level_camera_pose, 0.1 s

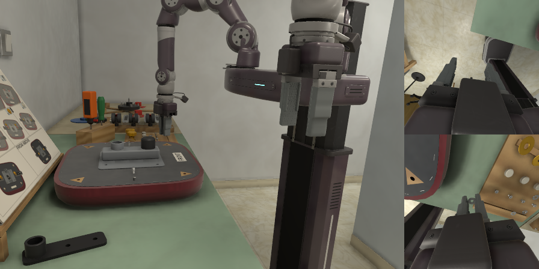R -139 278 1189, 0 100 0, -68 0 73, 18. L 164 87 478, 0 100 0, -27 0 96, 68. Base. Camera 1156, 1 23 97, 100 -4 0
R465570547500600500432500573018 L541522369500600500473500596068 B500500500

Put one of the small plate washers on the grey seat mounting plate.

R464566531500600499431500572017
